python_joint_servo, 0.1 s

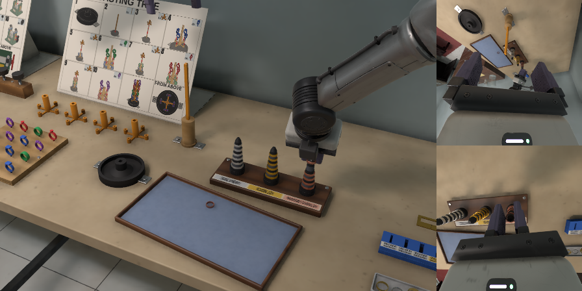R joints -19 58 -64 103 -36 -43 -75, 126 -350 113, 47 -1 -88, -3 -100 0, 19. L joints 23 20 -62 118 46 -102 117, 279 13 319, -20 -18 -96, 67 -74 0, 94. Torso joints 728. Base. Camera -669 -430 670, 77 27 -57, 34 -94 0
right.servo_j([-0.334, 1.019, -1.110, 1.806, -0.635, -0.755, -1.307])
right.gripper.move(0.019)
left.servo_j([0.401, 0.357, -1.090, 2.060, 0.803, -1.774, 2.040])
left.gripper.move(0.094)
torso.move(0.728)
base.move(0.000, 0.000, 0.000)

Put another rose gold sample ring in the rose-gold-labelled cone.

right.servo_j([-0.322, 1.012, -1.115, 1.788, -0.612, -0.740, -1.319])
right.gripper.move(0.016)
